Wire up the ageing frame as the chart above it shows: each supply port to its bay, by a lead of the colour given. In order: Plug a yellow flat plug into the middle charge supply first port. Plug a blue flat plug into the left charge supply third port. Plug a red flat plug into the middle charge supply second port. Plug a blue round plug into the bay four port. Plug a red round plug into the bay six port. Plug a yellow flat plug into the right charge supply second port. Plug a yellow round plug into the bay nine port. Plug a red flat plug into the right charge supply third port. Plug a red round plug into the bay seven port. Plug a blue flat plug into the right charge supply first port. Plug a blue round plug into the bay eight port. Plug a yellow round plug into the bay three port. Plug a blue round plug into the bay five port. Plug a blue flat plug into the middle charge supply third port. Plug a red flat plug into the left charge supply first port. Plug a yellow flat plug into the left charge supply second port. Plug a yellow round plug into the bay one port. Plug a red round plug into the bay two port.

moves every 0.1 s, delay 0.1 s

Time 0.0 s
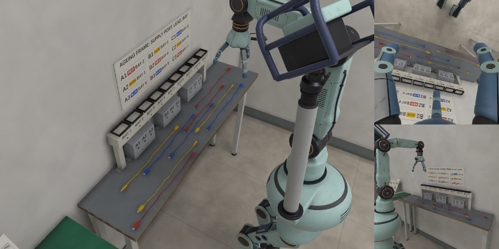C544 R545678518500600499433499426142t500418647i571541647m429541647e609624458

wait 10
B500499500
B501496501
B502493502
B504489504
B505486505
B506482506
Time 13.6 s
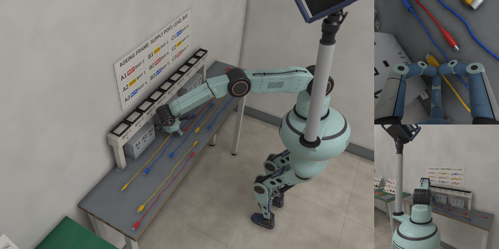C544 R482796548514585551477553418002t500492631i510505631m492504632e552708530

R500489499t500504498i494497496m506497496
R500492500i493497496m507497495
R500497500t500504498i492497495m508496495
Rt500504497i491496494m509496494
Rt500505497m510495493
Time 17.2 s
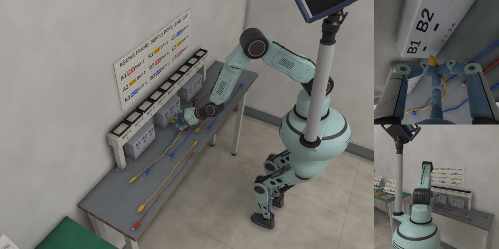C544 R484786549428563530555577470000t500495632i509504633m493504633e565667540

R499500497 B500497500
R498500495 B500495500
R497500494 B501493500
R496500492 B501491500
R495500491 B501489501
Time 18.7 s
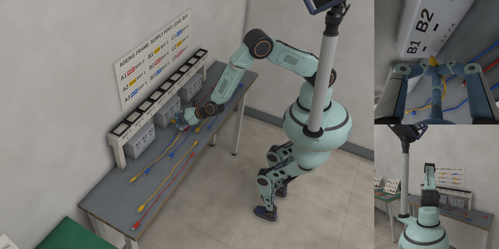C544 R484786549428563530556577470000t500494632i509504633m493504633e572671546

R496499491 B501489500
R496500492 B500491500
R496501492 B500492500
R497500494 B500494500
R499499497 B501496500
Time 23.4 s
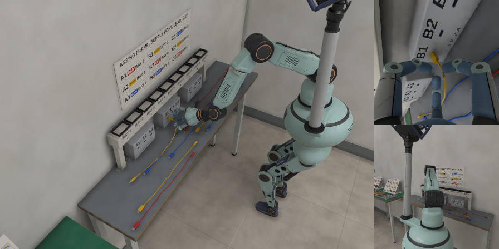C544 R484782550421550535538586465021t500482632i516510633m484509633e573676547

R532476483
R533475482
R532476482501499499500
R531477481502496499500
R523484484505489497500
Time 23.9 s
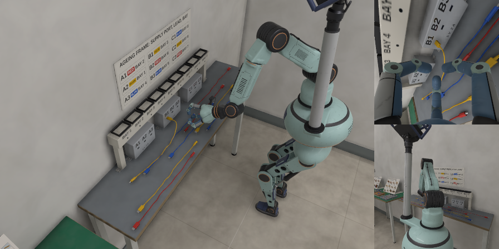C544 R504768539420550533540586468021t500482632i516510633m484509633e587658541

R514492487508482495500
R506499489511478494500
R501502491512475495500
R499504492512474495500
R499504492513474495500
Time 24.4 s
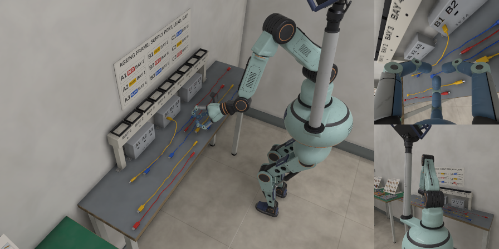C544 R507767532416554509554584505021t500482632i516510633m484509633e590653547

R499503492513473496500
R499503491513473497500
R500504492513474498500
R499504492514473498500
R498503492514473499500
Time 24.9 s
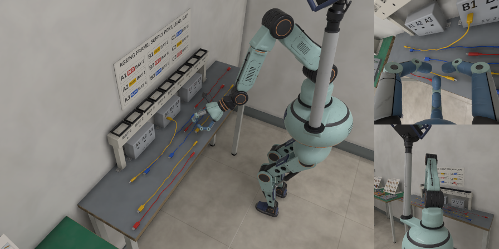C544 R507769526422560483545573551021t500482632i516510633m484509633e589652554

R498503491513473500500
R499503491513474500500
R499504492514474501500
R498504492513474502500
R498504491513473502500
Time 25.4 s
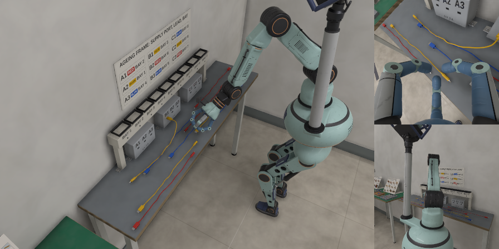C544 R506771521435566463509556583021t500482632i516510633m484509633e588653558

R499503491513474502500
R499503490513474503500
R499504490513473505500
R499504491513473505500
R498504490513473505500
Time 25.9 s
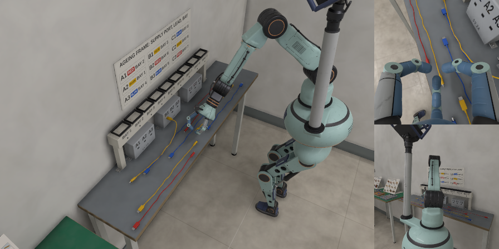C544 R506773515452573452462532587021t500482632i516510633m484509633e585655559

R499504490512474506500
R499504490511474507500
R499503490511474507500
R499504490511474508500
R499504490511474509500
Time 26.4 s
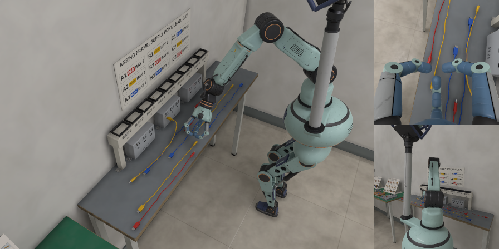C544 R505775510467579448421508561021t500482632i516510633m484509633e582659557

R499504490510474509500
R499504490509474509500
R498503490509474510500
R498504490509474510500
R494506492508476510500
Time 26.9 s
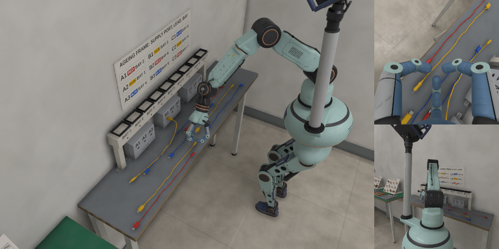C544 R505778504478584450402484515021t500482632i516510633m484509633e579664554

R488508496506480509500
R477512503504486506500
R468516510502493503500
R463519513
R463518514
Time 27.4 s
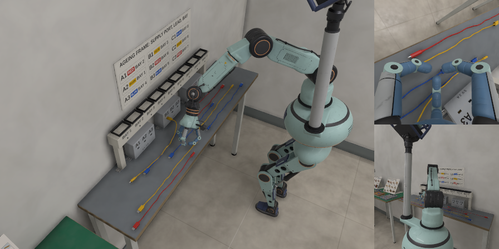C544 R492785507482585451404474491021t500482632i516510633m484509633e571678554

R471514511
R479510508
R489505504
R497501501500500501500
R500500500
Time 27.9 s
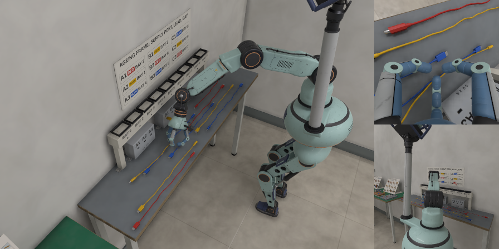C544 R482790510482585451404474491021t500482632i516510633m484509633e566689555

hold
R500502498
R497508490500501500500
R494515482
R495518485500501500500
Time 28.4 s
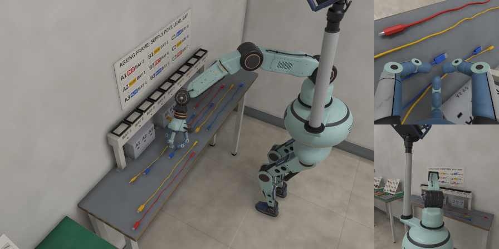C544 R481793506481585451404474492021t500482632i516510633m484509633e565693552

R497518492
R499512498
R500507500t500505500i496497500m504498500
R500504500
R499505500i495497500m504498500
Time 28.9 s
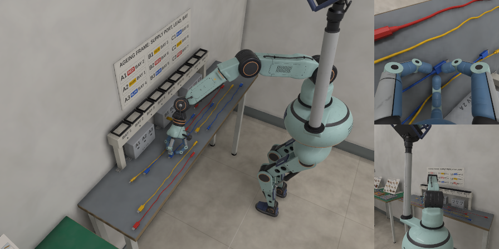C544 R480799504481585451404474492015t500485632i514508633m486508633e564699551

R499505500t500504501i495497500m504497500
R499506500t500504501i495497500m504497500
Ri495497500m504497500
R499504499t500500499i499499499m501499499
R499502499t500504497i494497496m505496496
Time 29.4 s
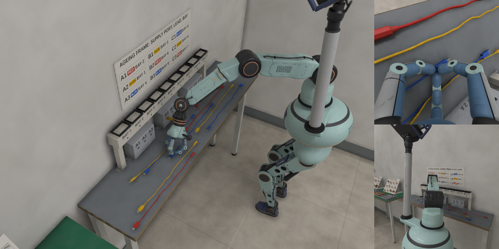C544 R480799505481585451404474493008t500488633i510505634m490506633e564699551

R499498499i493497496
R499494499
R500490500t500504498i496498498m505497497
R500488500t500504498i497498498
R500489500i496498498m506496496
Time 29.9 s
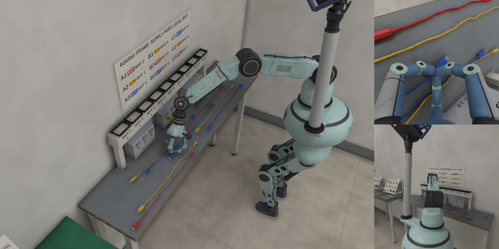C544 R480795504481585451404474493001t500490632i505503630m492505632e565696551

R500493500t500505497i495497497m507496495
Rt500506496i494497496m508495494
hold
Rt500507496i493496495m510494493
hold
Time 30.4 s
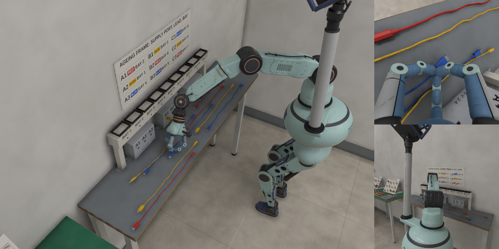C544 R480793504481585451404474492001t500490632i505503630m492505632e565695551

R501499499t500508495i492495494m511493492
R507496496t500509494i491495493m512493491
R515491492t500510493i490494492m513492490
R523485487499501500500
R529480484498502501500t500511492i489493490m514491488
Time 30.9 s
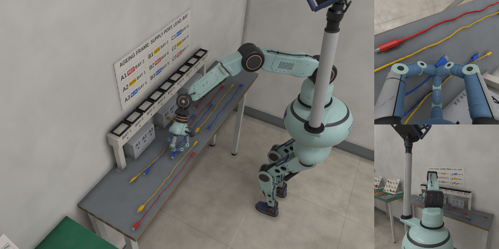C544 R486790501480585450404474493000t500491633i505503631m492505633e568686550

R525478487494506502500
R518478491490511504500
R507482499488514506500i488493490m515491487
R499487504488516506500m514491488
R496489505488516507500
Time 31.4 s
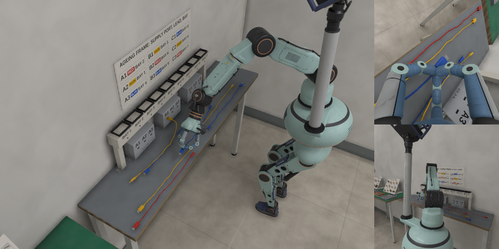C544 R493779497462573443408466519000t500491633i505503631m492505633e575670551

R495489505488517508500
R494490506489518508500t500512491i487493489m516490486
R493490505490519509500t500514490i485492487m518489484
R492490505491521510500t500515489i484491485m519488482
R492491506493524510500
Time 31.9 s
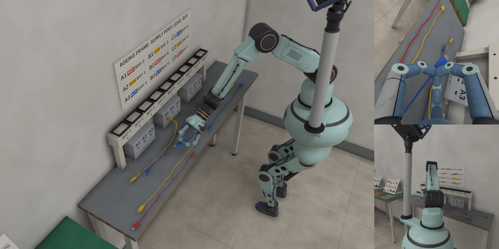C544 R489773501432554450427460556000t500491633i505503631m492506633e578667550

R492493507495524508500t500515488i483490484
R491496507497524506500
R490498506498525504500
R490500505499525501500
R490501504500524498500
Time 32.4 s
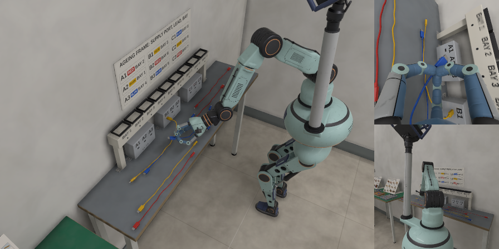C544 R484771505413545480459457581000t500491633i505503631m492506633e579668542

R490503505500525495500
R490505505499525492500
R489507504498525490500
R488509504497524488500
R488511505496524487500
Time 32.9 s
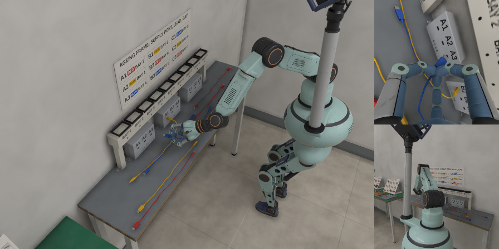C544 R479774510420557518494461592000t500491633i505503631m492505633e579673532

R486512507495522487500
R481516510495518489500
R474520515496511493500t500514489i485491486m518489484
R473519516497506496500t500511492i488493490m515491488
R479514513t500512491i487492489m516490487
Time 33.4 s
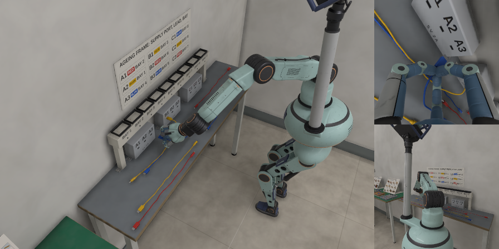C544 R468784517442573536517468593000t500491633i505503631m492505633e572694530

R487508508t500513490i485491487m517489485
R494503504i486492488m516490486
Rt500511491i488493489m515491487
hold
hold
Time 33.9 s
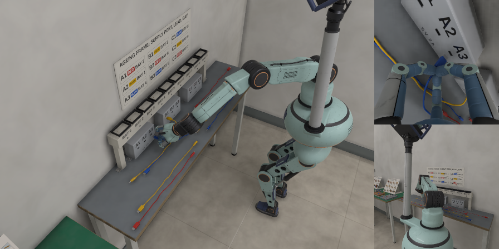C544 R464786519442573535517468593000t500491633i505503632m492505633e570699531

R500500501500502507500
R500501502500503512500
R499501501499502509500
R497501502
R496500503
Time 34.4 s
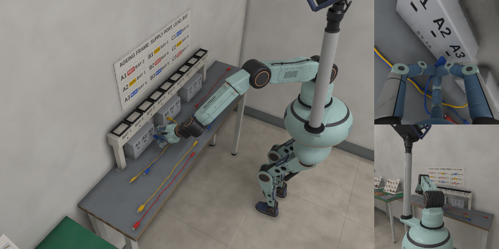C544 R463786520434566537524472593000t500491633i505503632m492505633e570698530

R495500503
R494500503
R493500503
R493499504
R492499505t500513490i486492487m517490485
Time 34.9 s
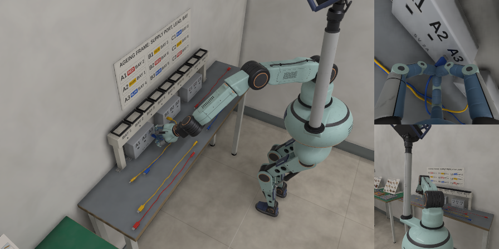C544 R461786521435566537524472593000t500491633i505503631m492505633e570700531

R492500505t500514489i484491485m518489483
R493501505t500516488i483490484m520488482
R498501504
R503501500
R503500499m520488481
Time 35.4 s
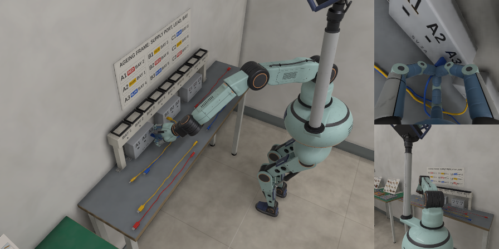C544 R460786522435566537524472593000t500491633i505503632m492505633e569700531

Rt500514489i484491485m518489483
Rt500512491i487493489m515491487
Ri486492488m516490486
Rt500513490i486492487m517490485
Rt500508493i491495491m511493489
Rt500498497i502501498m500499496
R501500499t500491499i510506500m493503498
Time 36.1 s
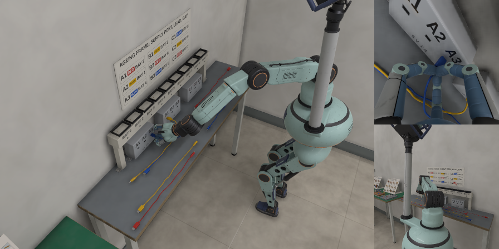C544 R460786522434566537524472593000t500491633i505503632m492505634e569700531

Rt500490500i511507501m491504499
Ri509506502m490505501
Rm495503501
Rm499501501
hold
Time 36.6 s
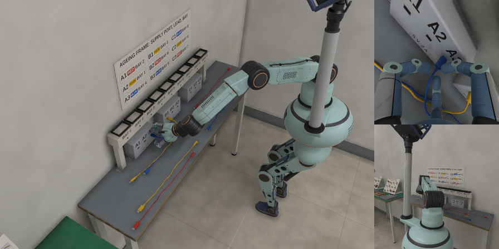C544 R461786522435566537524472593021t500481633i515509632m483510632e570700531

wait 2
R501499499
R504497498
R508492495
R512486493
R520480493500501500500
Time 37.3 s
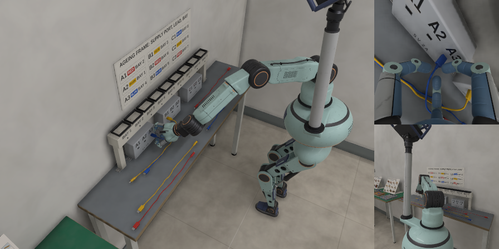C544 R462785521434566537524472593021t500481633i516510632m484510633e570697531

R528475495500503499500
R532480509500508498500
R533489527499513497500
R532498541499516496500
R532503549499519496500
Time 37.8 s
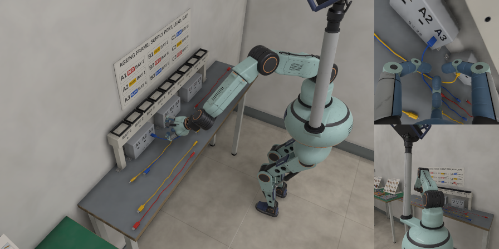C544 R477775524440567543533472590021t500481633i516510632m484510633e576680532

R531505552498520496500
R532505554498520496500
R532505553498520496500
R532505554497521496500
R532505554497521496500
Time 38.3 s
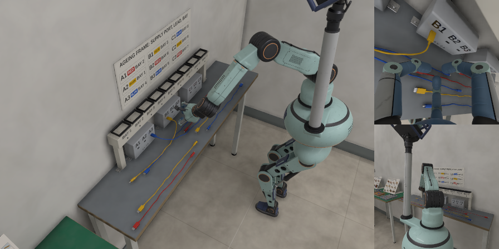C544 R498777555465573559563472572021t500481633i516510632m484510633e577669545

R531505553497520496500
R532505554497520497500
R531505553497519497500
R531505553497519498500
R532505554497520498500
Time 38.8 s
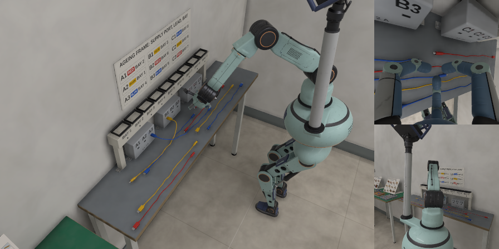C544 R516779584491578562584472547021t500481633i516510632m484510633e578664560

R532504554496520498500
R531504553496519499500
R532505554496519499500
R532504554496520499500
R531505551497519499500
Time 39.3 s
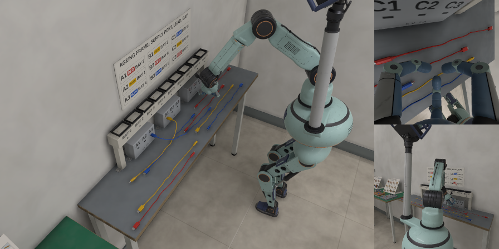C544 R534782613514582555595473516021t500481633i516510632m484510633e581662578

R530507549497517500500
R524512541498513500500
R517515529499508500500
R510514517
R505510508
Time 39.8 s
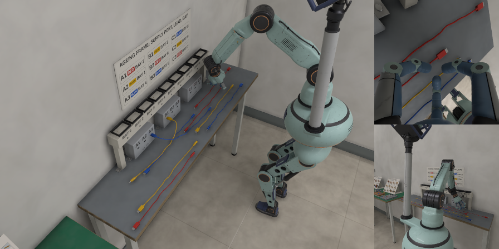C544 R548788634527585546596473493021t500481633i516510632m484510633e582665591

R502505503500500500500
hold
hold
R500500499
R501501500
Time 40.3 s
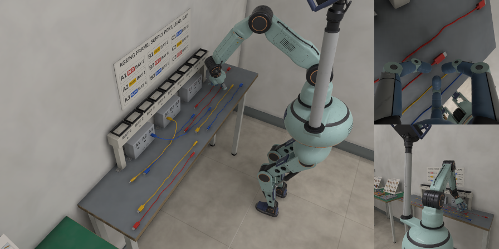C544 R549790635527585546596473493021t500481633i516510632m484510633e581666591

R504507506
R508513511500501500500
R507516509
R504517505
R501512502
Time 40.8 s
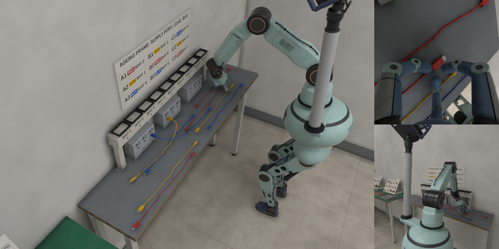C544 R552797639527585546596473492021t500481633i516510632m484510633e580670595

R501507501t500506500i496497500m504497500
R500504500
R500504500m504497500
R500505500t500504500i496497500m504497500
Rt500504500i496498500m503496500
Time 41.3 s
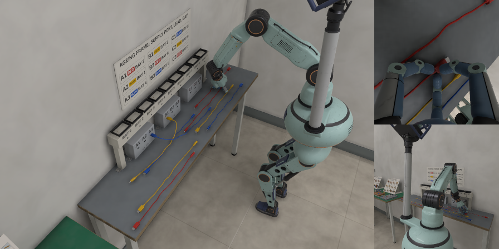C544 R551798639527585546596474492011t500487632i512507633m489508632e579671595

Rt500504500i496498500m503496500
R501503501t500499500i499500500m499498500
R501501501t500503497i495497496m504495496
R501497501
R501493501t500504498
R500490500i497498499m503497498
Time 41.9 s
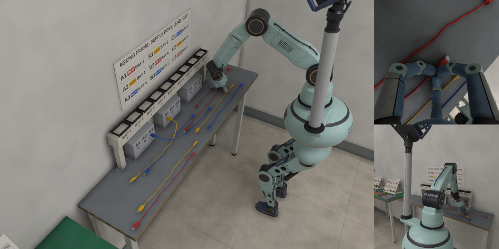C544 R552797639527585546596473492002t500490631i507504630m492506631e580670595

R500489500t500503499i497499499m504497498
R500489500t500504498i497498499m505496497
R500493500i496498498m506496496
Rt500505497i495497497m507495495
Rt500506496i494497496m508495494
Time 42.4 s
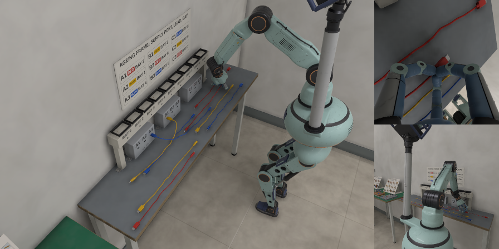C544 R552793639527585546596473492001t500490632i505503630m492505632e581667594

R500500500t500507496
R500499500i493496495m509494492
R500496500t500508495m510493492
R499491499500499500500i492495494m511493492
R496485493500496500500t500509494i491495493m512492491
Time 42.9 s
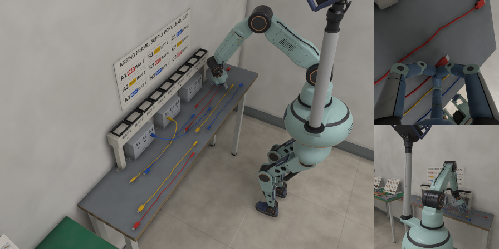C544 R552791639527585546596473493001t500491632i505503630m492506632e582666594

R490481484501492500500
R481482470502485500500t500510493i490494492m513491489
R473485459502479500500
R470488453502476500500
R468489451502475500500t500511492i488493490m514491487
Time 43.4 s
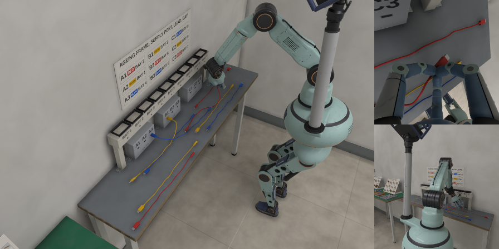C544 R540782622511583554594473522000t500491632i505503630m492506633e584659581

R468492452502474500500t500512491i487492489m516490486
R467494451502473501500t500513490i486492488m516489485
R468497451502474501500i486492487m517489484
R469500452501475501500t500514490i485491487
R468503451501474502500t500514489i484491486m518488483
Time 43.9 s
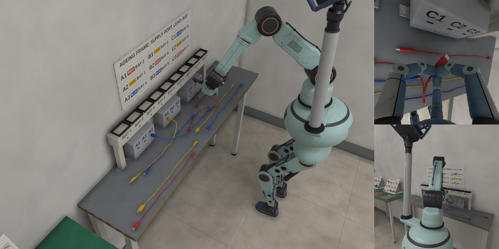C544 R521780595482581556572472563000t500491632i505503631m492506633e583657567

R468505453501474502500
R467508451501473502500
R468510453501474502500
R468512455500474502500
R468512459500476502500
